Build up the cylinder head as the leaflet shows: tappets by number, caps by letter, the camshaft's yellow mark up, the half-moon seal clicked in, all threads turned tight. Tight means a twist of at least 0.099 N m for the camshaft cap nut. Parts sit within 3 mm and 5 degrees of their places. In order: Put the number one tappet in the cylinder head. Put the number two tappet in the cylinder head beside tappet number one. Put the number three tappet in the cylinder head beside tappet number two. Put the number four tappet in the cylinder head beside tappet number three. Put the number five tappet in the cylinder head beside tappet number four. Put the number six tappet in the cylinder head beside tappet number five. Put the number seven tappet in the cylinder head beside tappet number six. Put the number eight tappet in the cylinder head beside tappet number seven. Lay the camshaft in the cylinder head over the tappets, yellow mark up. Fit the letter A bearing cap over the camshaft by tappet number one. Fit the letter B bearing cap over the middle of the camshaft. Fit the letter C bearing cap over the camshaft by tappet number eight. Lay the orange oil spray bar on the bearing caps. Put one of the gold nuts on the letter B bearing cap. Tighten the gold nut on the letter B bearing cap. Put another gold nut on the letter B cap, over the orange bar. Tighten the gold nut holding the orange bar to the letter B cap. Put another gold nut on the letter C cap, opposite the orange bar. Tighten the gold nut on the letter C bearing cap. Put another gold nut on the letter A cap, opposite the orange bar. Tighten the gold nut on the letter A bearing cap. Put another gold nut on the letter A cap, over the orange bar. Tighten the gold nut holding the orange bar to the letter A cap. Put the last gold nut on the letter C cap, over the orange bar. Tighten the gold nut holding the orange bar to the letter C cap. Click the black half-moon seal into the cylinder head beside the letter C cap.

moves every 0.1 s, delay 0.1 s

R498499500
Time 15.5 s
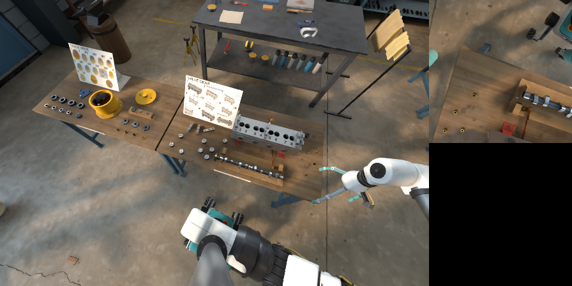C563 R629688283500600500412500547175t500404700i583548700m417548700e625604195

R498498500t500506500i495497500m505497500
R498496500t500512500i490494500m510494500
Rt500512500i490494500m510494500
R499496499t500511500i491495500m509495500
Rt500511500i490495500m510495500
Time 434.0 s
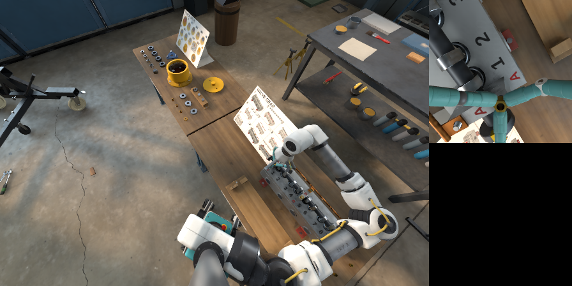C563 R580710320499600500416499554008t500490667i509505666m490505666e632652250

R499499499500529500500e501479495
R499499499500520500500
Re502481493
hold
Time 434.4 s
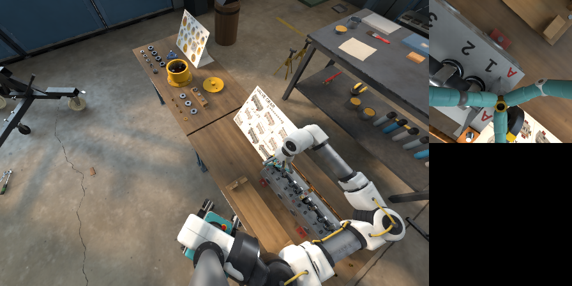C563 R580710320499600500436500577008t500490667i509505666m490506667e632647249

hold
hold
Ri492495496m508495495
R498498499500495499500t500503498i496498498m504498498
R498497499500486499500t500499500i499500500m500500501
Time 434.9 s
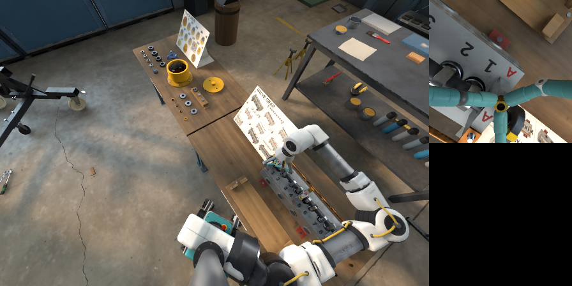C563 R580710320499600500437499578008t500490667i509506666m490506667e632645249

R498497500500466499500i501500500m499500500
R498498500500447500500t500498500i502501500m499501500
R499498500500433500500t500498500i502501499m499502499
R499499500501427500500t500497499i503501499m498502499
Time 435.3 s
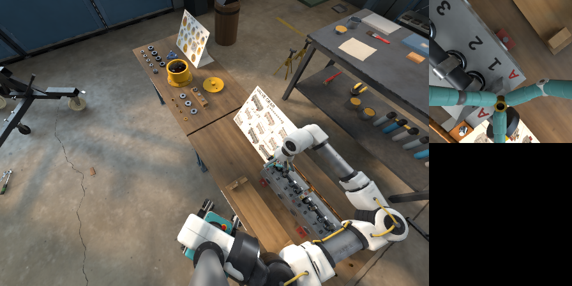C563 R580710320500600500417500556012t500488667i510507667m488506667e632646249

R499499500501424500500t500497500i503501500m498502500e502502496
R498499499501424500500m498501500
R498498499500423499500
R498498500500424499500t500499501
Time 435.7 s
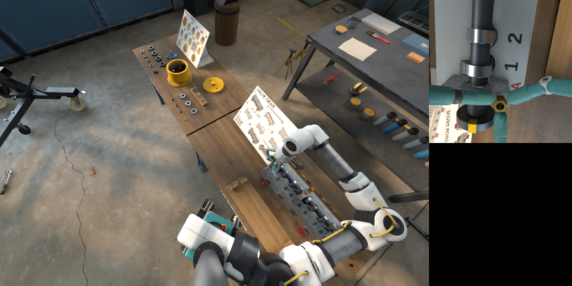C563 R580710320499600501403499477019t500485667i514508667m486508667e632646249

R499499500500424499500
R499499500500424500500
R499499499500424500500e502502496
R498499499501423500500
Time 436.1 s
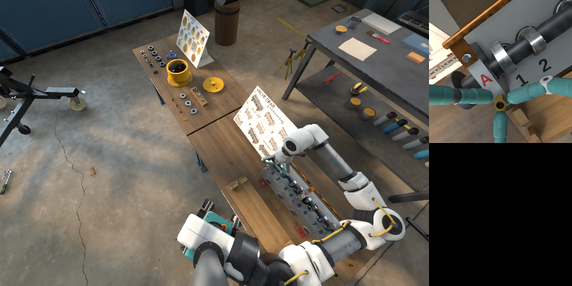C563 R580710320500600500454500411020t500484668i514508667m486508667e632648250

R498499499501423500500m500500501
R498499499501423499500
R499499500500424499500i501501501
R499499500500424499500
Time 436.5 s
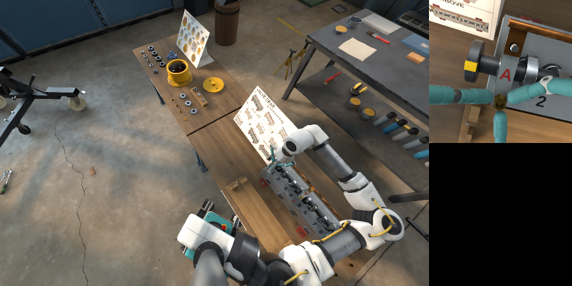C563 R580710320499600500537501407020t500484668i514508667m485508668e632648250

R498499500500424500500e501501498
R498499500500424500500
R499499500500424500500
R499499499500424500500
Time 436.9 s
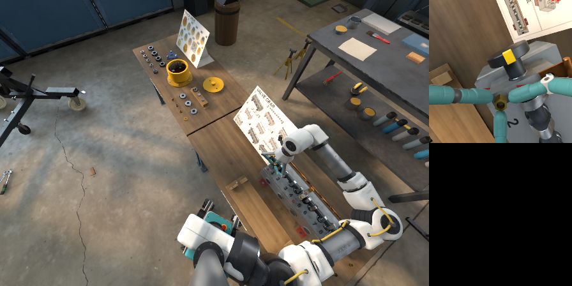C563 R580710320500600500594500467021t500484668i515509668m485508668e632649250

R499499499500424500500
R499499499500423500500
R498498500501423500500e501501497
R498499500501427499500
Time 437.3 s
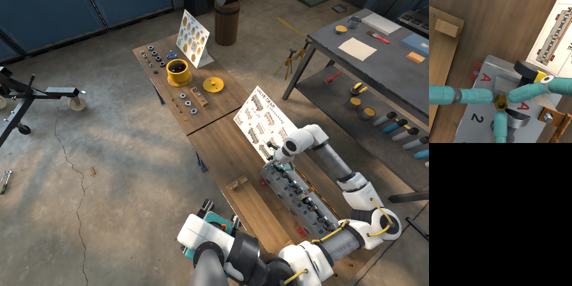C563 R580710320499600500587500549021t500484668i515509668m485508668e632650250

R498499500501448499500
R499499499500471499500
hold
hold
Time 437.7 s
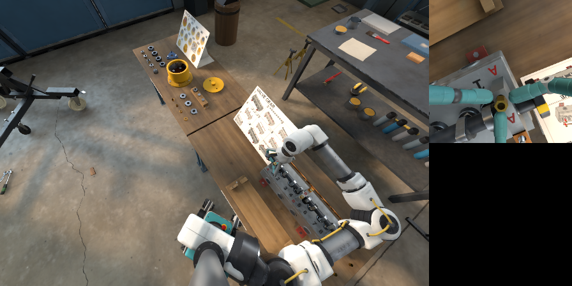C563 R580710320500600501539499592021t500484668i515509668m485508668e632650250

hold
R498499500500500500500
hold
R498499500500503500500t500505500i496497500m505497500
R499500499500508500500
R499500499500523500500t500505500i496497500m505497500
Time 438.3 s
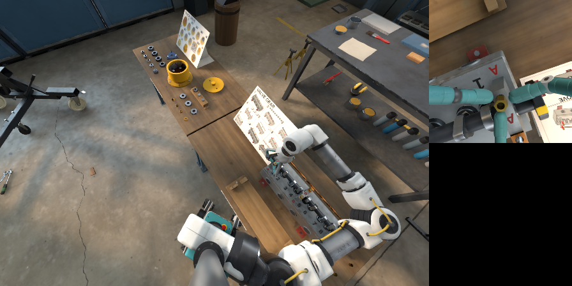C563 R580710320500600500537500593019t500485668i514508668m486508668e632650250

R499500499500544500500t500505500i495498500m501499500
R498500500500561500500t500501499i499500499m501499499
R498500500500571500500t500503497i495498497m505497497e501498498
R499500500500575500500t500506495i492496494m509494494
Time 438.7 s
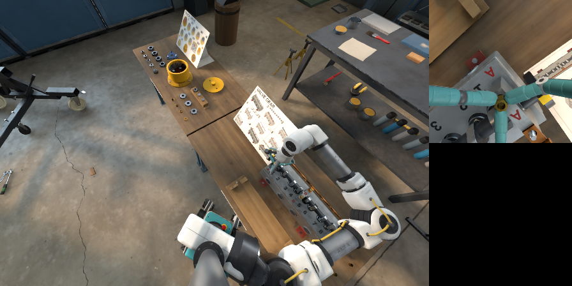C563 R580710320500600500569500572010t500490668i511506668m490506668e632651250

R499499499500576500500t500508495i491495494m510494494
R499498499500577500500t500507496
R499498499500577500500i491495495
R499498499500577500500e502498496
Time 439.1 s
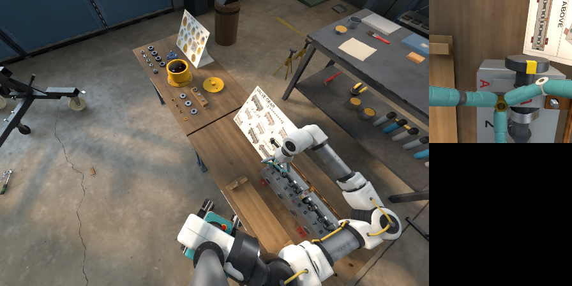C563 R580710320500600500600500496009t500490666i510505667m491505667e632650250

R499498499500576500500
R499498499501576500500
R499499499501576500500
R499498499501576500500e502497495
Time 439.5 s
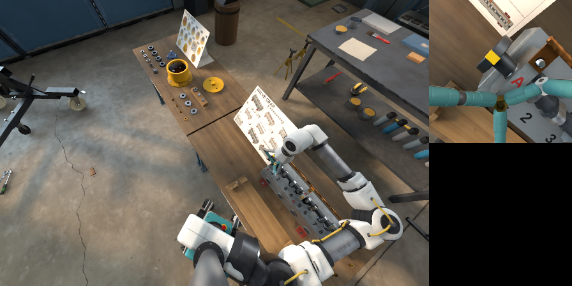C563 R580710320500600500563500422009t500490666i510505667m491505667e632649250

R499498499500576501500
R499498499500577501500
R499499499500577501500
R499499499500577500500
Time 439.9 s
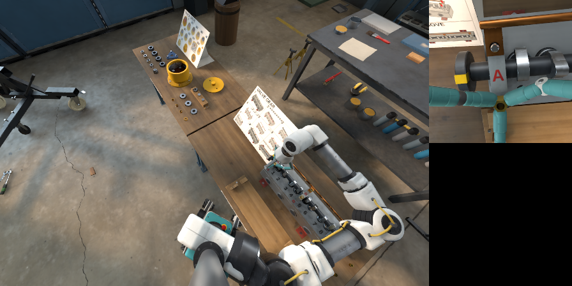C563 R580710320500600500482500402009t500490666i510505667m491505667e633648249

R499498499500576500500e500497499
R499498499500576500500
R499498499500576500500
R498499499500576500500
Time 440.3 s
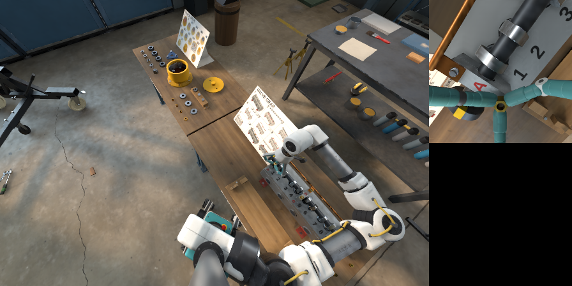C563 R580710320500600500420500440008t500490666i509506667m490505667e633647249

R498499499500576501500e501497497
R498499499500577501500
R498499499500577501500
R498499499500564500500
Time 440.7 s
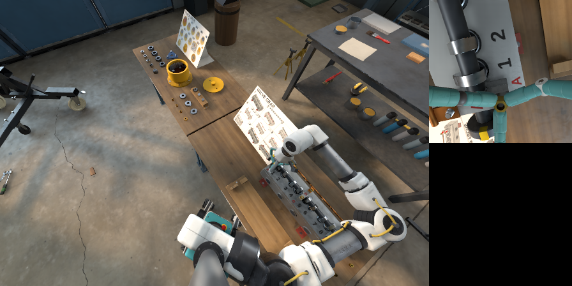C563 R580710320499600501405499531008t500490666i509506667m490505667e632646249

R499498499500541500500
Re501497497
hold
hold
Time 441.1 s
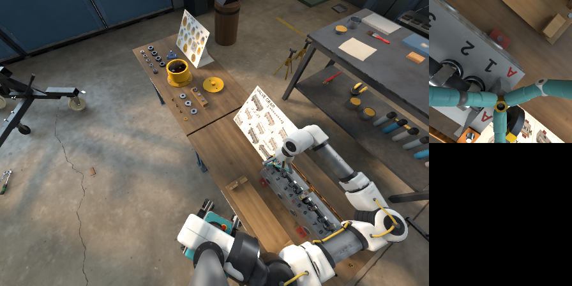C563 R580710320499600501437499577008t500490666i509506667m490505667e632646249

hold
R498498499500494500500t500505498i494496497m508497496
R498497499500486500500t500502499i498498499m503499499
R498497499500466499500t500499500i501500500m499500500
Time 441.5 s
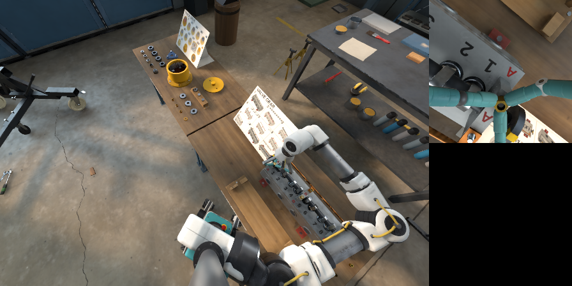C563 R580710320499600501437499578008t500490666i509506667m490505667e632645249

R498497499500447499500t500499500i501501500m499501500
R498498499500432499500t500498500i502501500m499501500
R498498500500426500500t500498499i502501499m499501499e501502498
R499499500500424500500t500496499i503501499m498502499
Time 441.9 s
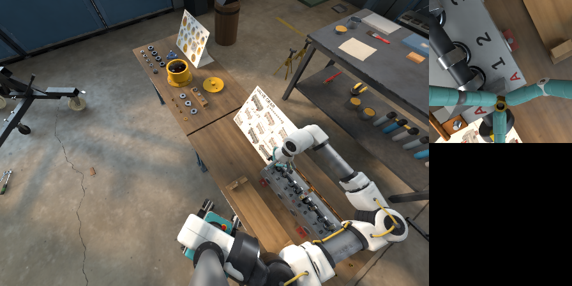C563 R580710320500600500408500539013t500488667i511507667m488506668e632646249

R498498500500424500500i502501500m498502499
R498499499501424499500t500498500
R499499500501424499500t500499501
R499499500501424499500i501500500
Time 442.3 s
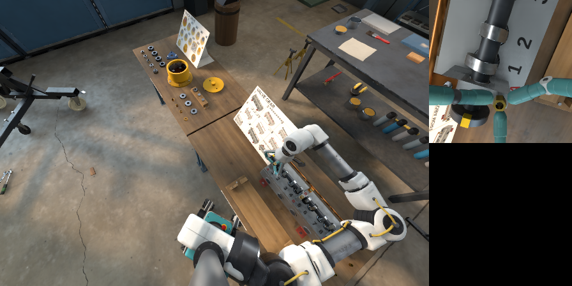C563 R580710320499600500410499457019t500484666i513508667m486508667e632647250

R499499500500424499500e502502497
R498499499500423499500
R498499499500423500500
R498499499500423500500
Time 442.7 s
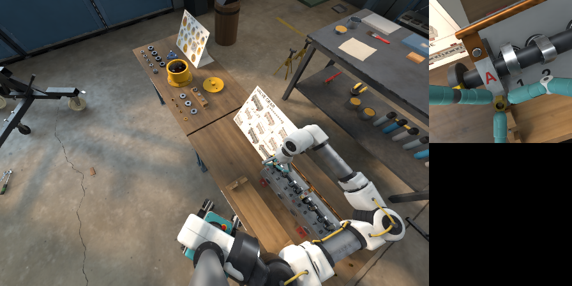C563 R580710320500600501474501404020t500484667i514508667m485508667e632647249

R499499499500424500500
R499498500500424499500e501501498
R499498500500424499500
R498499500500424500500
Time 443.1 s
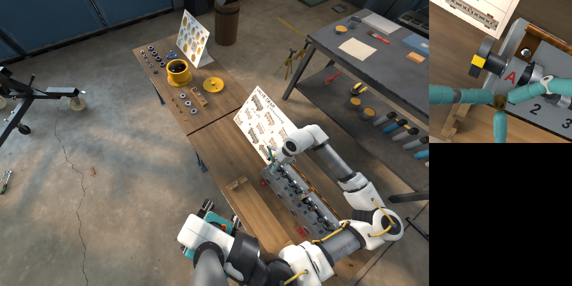C563 R580710320500600500556501417020t500484667i514508667m485508667e632649250

R498499500500424500500
R499499500500424500500
R499499499501424500500e501502497
R498499499501423500500
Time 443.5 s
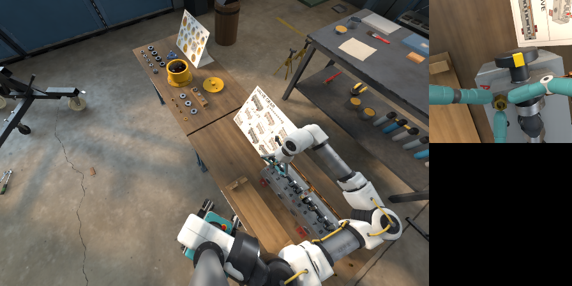C563 R580710320500600500599500487020t500484667i514508667m485508667e632649250

R499499499500423500500
R498499500500423499500
R499499500500428499500
R498499500500448500500
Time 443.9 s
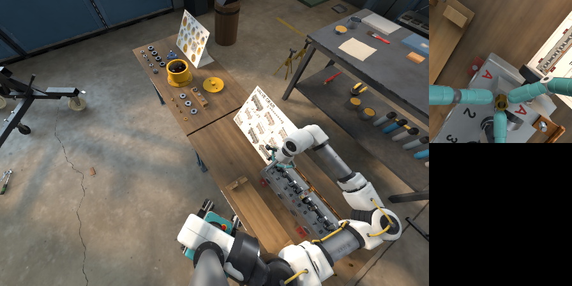C563 R580710320500600500574500567020t500484667i514508667m485508667e632650250

R499499499500471500500
hold
hold
hold
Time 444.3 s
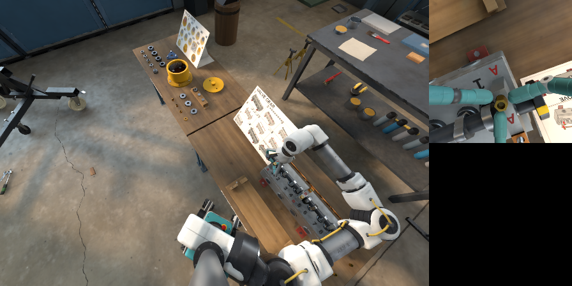C563 R580710320499600500537500593020t500484667i514508667m485508667e632651250

hold
hold
hold
R498499498
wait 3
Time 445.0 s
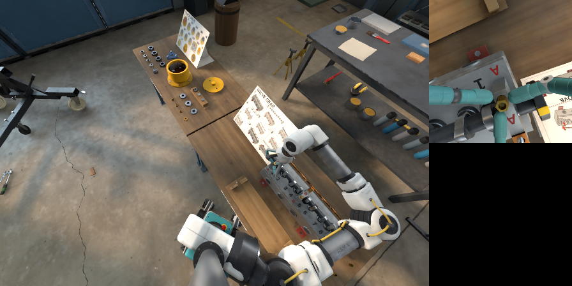C563 R580710320500600500537500593020t500484667i514508667m485508667e632651250

R498499500
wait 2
R498499500500505500500t500504500i496498500m504498500e500497499
R499500501500514500500
R499500501500534500500t500504500m504498500
R499499500500553500500t500504500i496498500m500501500
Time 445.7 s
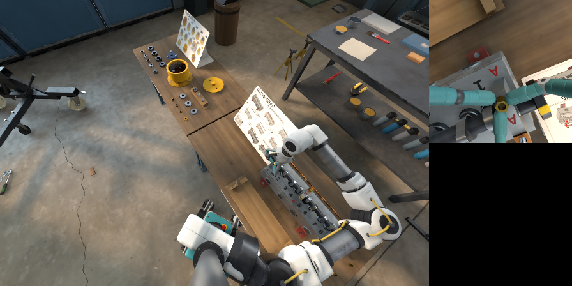C563 R580710320500600500544500590013t500487667i511506667m488507667e632650250

R498499500500567500500t500504500i500501500m499501500
R498499500500573500500t500501499i498500499m502498499
R499499500500576500500t500503497i494498496m506496497e502498496
R500499500500577500500t500506496i490495495m510494495
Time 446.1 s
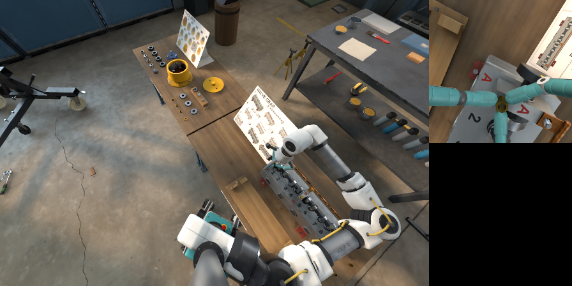C563 R579710320500600500588500548012t500489668i512506667m488507667e632650250

R499499499500577500500t500507496i490495495
R499499499500576500500
R499499499500576500500t500506496
R499499499500576500500m509498496e501497497
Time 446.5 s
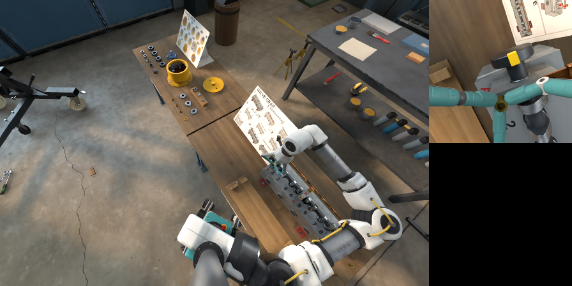C563 R580710320500600500593500465010t500490666i511506667m490505667e632649250

R499499499500576500500
R499499499500576500500
R499499499500577501500
R498499499500577501500
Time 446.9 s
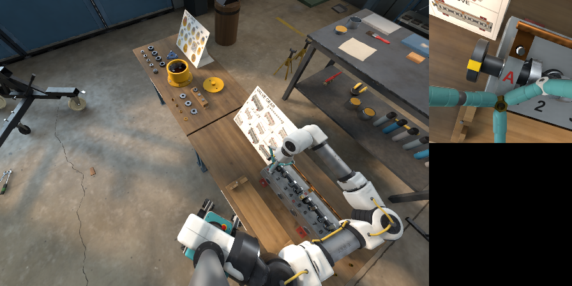C563 R580711320500600500525500403010t500490666i511506667m490505667e632649250

R498499498500577500500e502498496
R498499498500576500500
R498499499500576500500
R498499499500576500500i492494495
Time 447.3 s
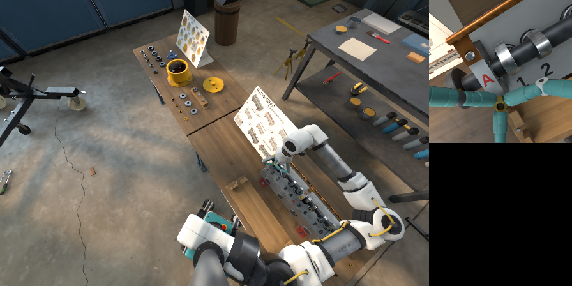C563 R580711320500600500443500418009t500489666i510506667m490506667e632648249

R498499499500576500500e501496497
R498499499500576500500
R498499499500576500500
R498499499500576500500
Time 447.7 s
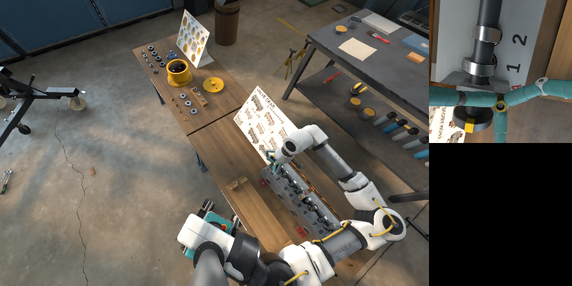C563 R580711320499600500401499489009t500489666i510505667m490506667e632647249

R498499499500577500500
R498499499500573500500e500493498
R498499499500553500500
hold
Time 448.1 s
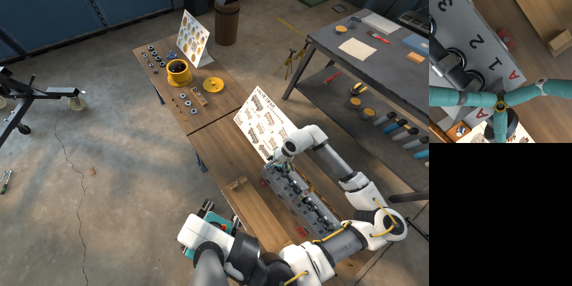C563 R580711320499600500426499567010t500489666i510505667m490506667e632646249

R498499499500511500500
hold
hold
hold
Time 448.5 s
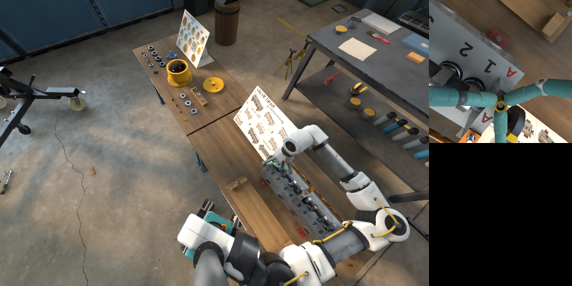C563 R580711320499600500438499578010t500489666i510505667m490506667e632645249

R498497499500494500500t500503499i496496498m505499498
R498497499500485499500t500499500i499500500m501500500
R498497499500465499500i501500500m499500500
R498497499500446499500t500498500i502501500m499501500e501500498
R498498500500432500500t500498500i503501500m498501500
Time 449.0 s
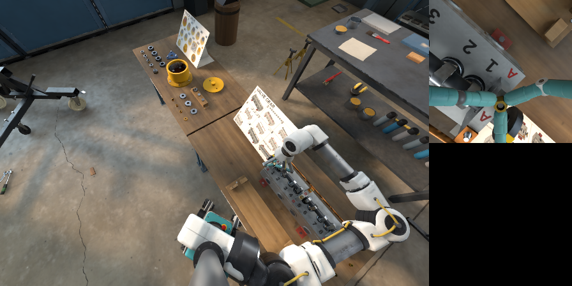C563 R580710320500600500427500569011t500488666i510506667m489506667e632645249

R498498500500427500500t500497500i503502500m498502500
R498499500500425500500
R499499500501424500500
R499499499501424500500e502503496
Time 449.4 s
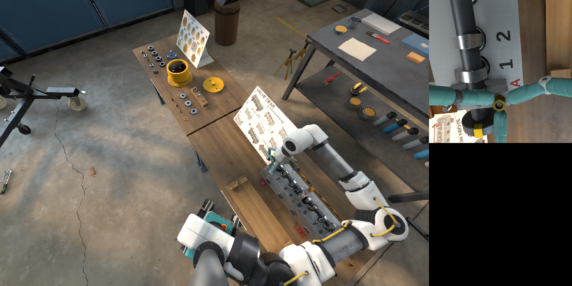C563 R579710320499600500400499498018t500485666i513507667m487508668e632645250

R499499499501424499500t500499500
R499499499501424499500t500499501m499500500
R499499500500423499500i501501501
R499499500500423499500
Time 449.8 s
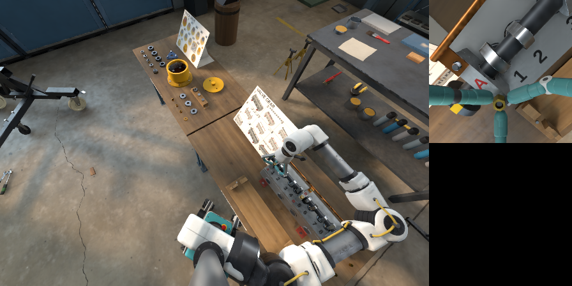C563 R579710320499600501436500423019t500484667i514508667m486508668e632646249

R499499500500424499500e501501498
R498499500500424500500
R498499499500424500500
R498498500500423500500
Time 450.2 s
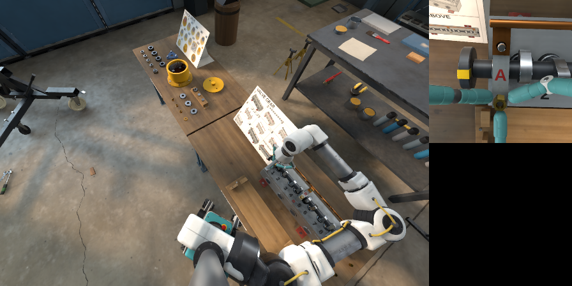C563 R580710320500600500516500401020t500484667i514508668m486508668e632647250

R499499500501424500500
R499499499501424500500
R499499499500424500500e501503498
R498498499500423499500
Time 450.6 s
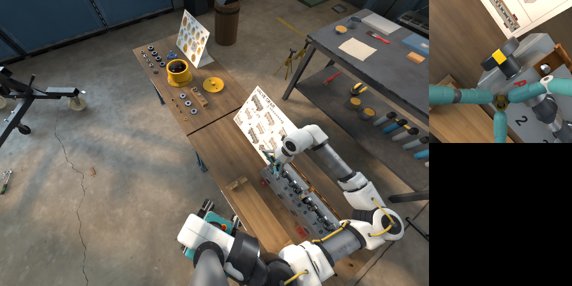C563 R580710320499600501585501447020t500484667i514508668m486508668e632648250

R498498500500423499500
R498499500500424500500
R499499499500424500500e502502496
R499499499500424500500
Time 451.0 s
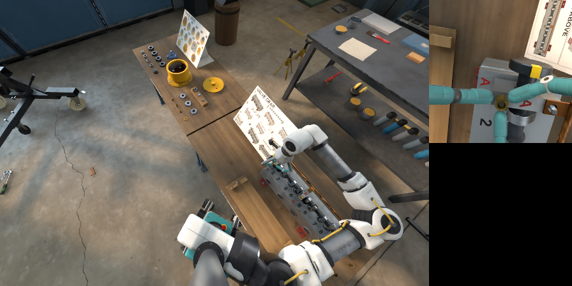C563 R580710320500600500595500530020t500484667i514508668m486508668e632649250

R499499500500427500500
R498499500500447500500
hold
hold
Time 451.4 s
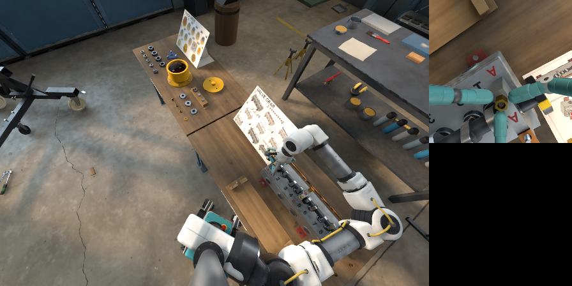C563 R580710320499600500545500589020t500484667i514508668m486508668e632649250

hold
hold
hold
R499500499500505500500t500505500i495497500m505497500
R499500499500514500500
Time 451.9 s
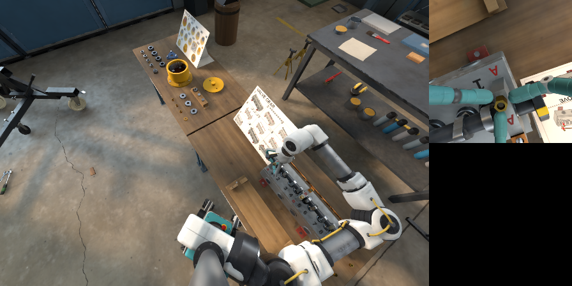C563 R580710320499600500537500593020t500484667i514508668m486508668e632650250

R499501499500534500500t500505500
R498500500500553500500t500505500i499500500m500500499e501498497
R498500500500567500500t500502499i497499498m503498498
R498499500500574500500t500504497i493496496m507496496
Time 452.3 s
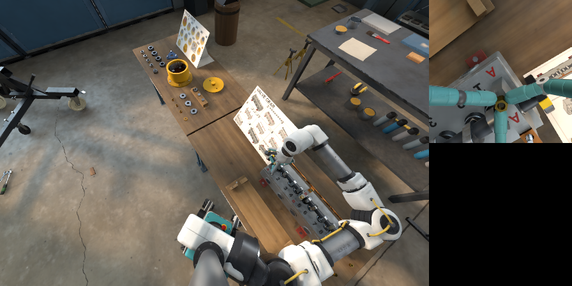C563 R580711320499600500562500578011t500489668i511506668m489507668e632650250

R499500500500576500500t500506495i490494494m510494495
R499499499500576500500t500507495m510494494
R499499499500576500500e501496497
R498499499500576500500m509496495
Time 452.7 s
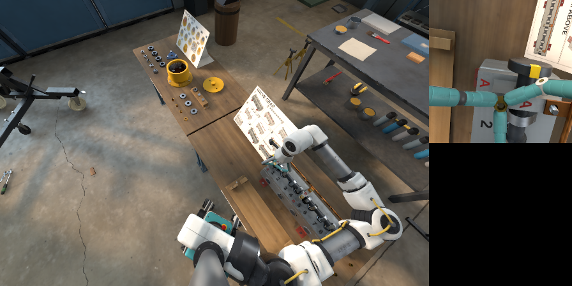C563 R580711320499600501600501507009t500490667i510506667m490505667e632649250

R498498499500577500500
R498498499500577500500
R498498499500576500500
R498498499500576500500
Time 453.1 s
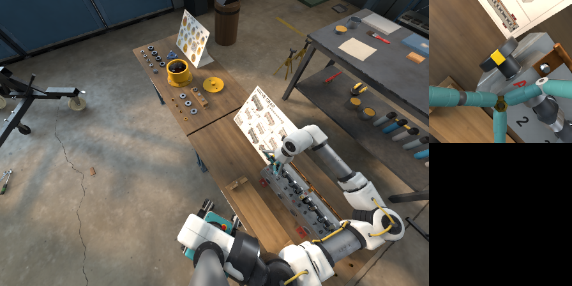C563 R580711320500600501570501429009t500490666i510506667m490505667e632648250

R498498499500576500500e502497496
R498498499500576501500
R498498499500576500500
R498498499500577500500
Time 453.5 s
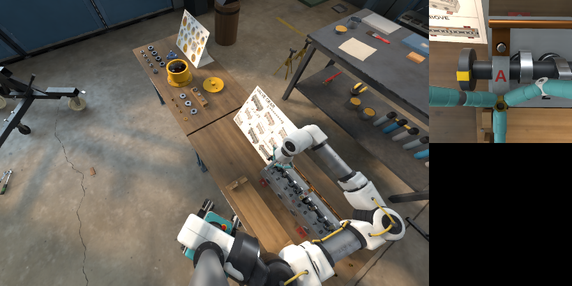C563 R580711320500600500493500400009t500490666i510506667m490505667e632647249

R498498499500577500500e501497497
R498498499500577500500
R498498499501576500500
R498498499500576500500
